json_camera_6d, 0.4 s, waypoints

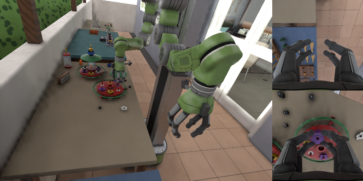R -127 -71 1038, -13 83 54, 48 54 -70, 17, tips 19 -16 146, 18 17 146, -18 17 146, -18 -17 146. L 153 125 476, -13 83 54, 98 3 20, 36, tips 18 26 146, 18 -26 146, -18 -26 146, -18 26 146. Base. Camera 611, 13 -83 -54
{"right": {"position": [-0.127, -0.071, 1.038], "rotation": [0.869, -0.166, 0.466, 0.476, 0.536, -0.697], "gripper": 0.017, "thumb": [0.019, -0.016, 0.146], "index": [0.018, 0.017, 0.146], "middle": [-0.018, 0.017, 0.146], "ring": [-0.018, -0.017, 0.146]}, "left": {"position": [0.153, 0.125, 0.476], "rotation": [-0.149, -0.558, 0.816, 0.980, 0.027, 0.197], "gripper": 0.036, "thumb": [0.018, 0.026, 0.146], "index": [0.018, -0.026, 0.146], "middle": [-0.018, -0.026, 0.146], "ring": [-0.018, 0.026, 0.146]}, "base": [0.000, 0.000, 0.000]}

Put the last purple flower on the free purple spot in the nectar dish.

{"right": {"position": [-0.129, -0.050, 1.050], "rotation": [0.868, -0.165, 0.468, 0.478, 0.533, -0.698], "gripper": 0.002, "thumb": [0.019, -0.005, 0.141], "index": [0.019, 0.001, 0.139], "middle": [-0.017, 0.000, 0.139], "ring": [-0.017, 0.000, 0.140]}, "left": {"position": [0.153, 0.125, 0.476], "rotation": [-0.149, -0.558, 0.816, 0.980, 0.028, 0.197], "gripper": 0.036, "thumb": [0.018, 0.026, 0.146], "index": [0.018, -0.026, 0.147], "middle": [-0.018, -0.026, 0.147], "ring": [-0.018, 0.026, 0.147]}, "base": [0.000, 0.000, 0.000]}
